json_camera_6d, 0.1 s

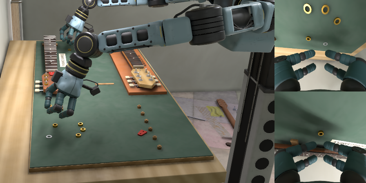R -329 -215 1757, -53 84 10, 47 39 -79, 14, tips 19 -15 109, 19 15 109, -19 15 109, -19 -15 109. L -235 66 1072, -49 85 16, 37 38 -85, 20, tips 19 18 109, 19 -18 109, -19 -18 109, -19 18 109. Base. Camera 574, 7 -91 -40
{"right": {"position": [-0.329, -0.215, 1.757], "rotation": [0.708, 0.374, 0.600, 0.469, 0.386, -0.794], "gripper": 0.014, "thumb": [0.019, -0.015, 0.109], "index": [0.019, 0.015, 0.109], "middle": [-0.019, 0.015, 0.109], "ring": [-0.019, -0.015, 0.109]}, "left": {"position": [-0.235, 0.066, 1.072], "rotation": [0.786, 0.357, 0.505, 0.372, 0.379, -0.847], "gripper": 0.020, "thumb": [0.019, 0.018, 0.109], "index": [0.019, -0.018, 0.109], "middle": [-0.019, -0.018, 0.109], "ring": [-0.019, 0.018, 0.109]}, "base": [0.000, 0.000, 0.000]}

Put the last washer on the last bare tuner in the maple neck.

{"right": {"position": [-0.329, -0.215, 1.757], "rotation": [0.708, 0.374, 0.600, 0.469, 0.386, -0.794], "gripper": 0.014, "thumb": [0.019, -0.015, 0.109], "index": [0.019, 0.015, 0.109], "middle": [-0.019, 0.015, 0.109], "ring": [-0.019, -0.015, 0.109]}, "left": {"position": [-0.257, 0.095, 1.051], "rotation": [0.728, 0.355, 0.586, 0.458, 0.384, -0.802], "gripper": 0.020, "thumb": [0.019, 0.018, 0.109], "index": [0.019, -0.018, 0.109], "middle": [-0.019, -0.018, 0.109], "ring": [-0.019, 0.018, 0.109]}, "base": [0.000, 0.000, 0.000]}
